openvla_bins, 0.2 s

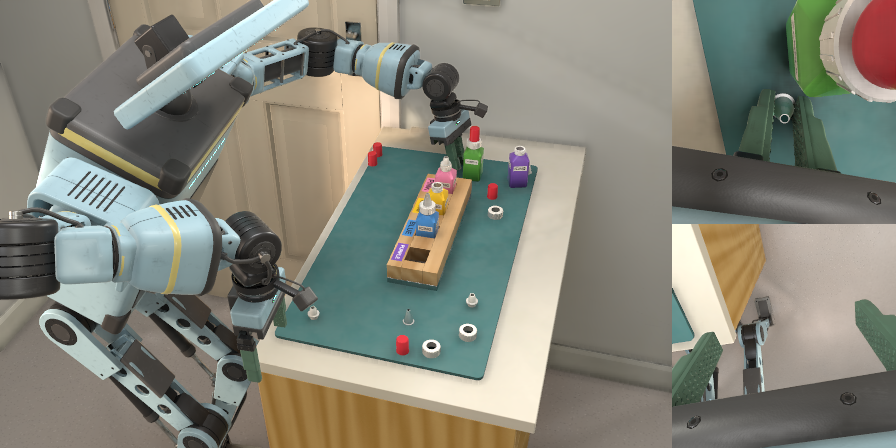R -108 192 1240, 7 80 60, -27 59 -76, 110. L 294 -150 1910, 25 85 46, -61 51 -61, 17. Base. Camera 1074, -6 -80 -60

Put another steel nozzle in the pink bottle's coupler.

128 128 128 128 128 128 255 127 119 121 128 128 128 35 128 128 128
